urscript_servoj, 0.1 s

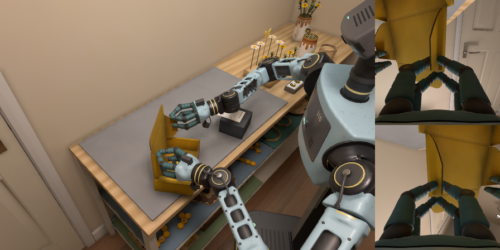R joints 39 54 -62 125 -12 -41 -17, 555 -94 187, 89 40 -19, -41 91 0, 0, tips 19 -6 129, 19 9 132, -19 5 131, -19 -7 130. L joints 43 55 -66 125 -12 -40 -14, 555 94 188, 89 -41 -19, 42 91 0, 0, tips 19 5 130, 19 -10 131, -19 -5 131, -19 7 131. Torso joints 678. Base. Camera 381 615 846, 13 -72 -69, -98 -18 0
servoj([0.6795, 0.9379, -1.0873, 2.1747, -0.2044, -0.7115, -0.3002]) # right
rq_move(255) # right
set_thumb([0.019, -0.006, 0.129]) # right
set_index([0.019, 0.009, 0.132]) # right
set_middle([-0.019, 0.005, 0.131]) # right
set_ring([-0.019, -0.007, 0.130]) # right
servoj([0.7473, 0.9645, -1.1555, 2.1752, -0.2120, -0.7008, -0.2528]) # left
rq_move(255) # left
set_thumb([0.019, 0.005, 0.130]) # left
set_index([0.019, -0.010, 0.131]) # left
set_middle([-0.019, -0.005, 0.131]) # left
set_ring([-0.019, 0.007, 0.131]) # left
set_torso([0.678])
set_base([0.000, 0.000, 0.0000])

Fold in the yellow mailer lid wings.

servoj([0.7105, 1.0279, -1.0954, 2.1373, -0.1361, -0.4733, -0.3136]) # right
rq_move(241) # right
set_thumb([0.019, -0.010, 0.129]) # right
set_index([0.019, 0.014, 0.131]) # right
set_middle([-0.019, 0.009, 0.131]) # right
set_ring([-0.019, -0.012, 0.130]) # right
servoj([0.7695, 1.0431, -1.1589, 2.1350, -0.1677, -0.4706, -0.2576]) # left
rq_move(242) # left
set_thumb([0.018, 0.011, 0.130]) # left
set_index([0.019, -0.012, 0.129]) # left
set_middle([-0.019, -0.010, 0.130]) # left
set_ring([-0.019, 0.011, 0.130]) # left
